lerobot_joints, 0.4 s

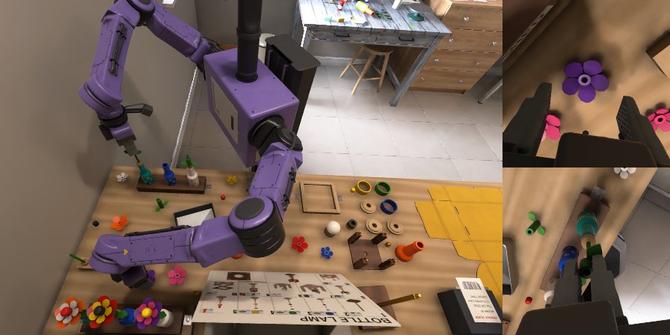R joints 137 15 59 97 -19 -88 82, 446 -16 223, 0 0 -100, 11 -99 0, 14. L joints 121 46 41 91 -45 -78 59, 546 308 59, 0 0 -100, 12 -99 0, 67. Torso joints 649. Base. Camera 382 580 833, -32 -49 -81, -87 48 5
{"right_j1.pos": 136.9, "right_j2.pos": 15.1, "right_j3.pos": 59.1, "right_j4.pos": 97.0, "right_j5.pos": -19.4, "right_j6.pos": -88.3, "right_j7.pos": 82.2, "right_grip.pos": 15, "left_j1.pos": 120.9, "left_j2.pos": 46.1, "left_j3.pos": 40.8, "left_j4.pos": 90.7, "left_j5.pos": -45.3, "left_j6.pos": -77.7, "left_j7.pos": 59.5, "left_grip.pos": 71, "t1.pos": 648.8, "forward.pos": 0.0, "left.pos": 0.0, "turn_left.pos": 0.0}

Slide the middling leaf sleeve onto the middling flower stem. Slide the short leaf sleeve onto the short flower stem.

{"right_j1.pos": 135.6, "right_j2.pos": 16.0, "right_j3.pos": 59.0, "right_j4.pos": 99.0, "right_j5.pos": -22.0, "right_j6.pos": -86.4, "right_j7.pos": 82.7, "right_grip.pos": 10, "left_j1.pos": 117.5, "left_j2.pos": 45.7, "left_j3.pos": 41.8, "left_j4.pos": 89.1, "left_j5.pos": -47.2, "left_j6.pos": -75.9, "left_j7.pos": 59.2, "left_grip.pos": 71, "t1.pos": 649.1, "forward.pos": 0.0, "left.pos": 0.0, "turn_left.pos": 0.0}
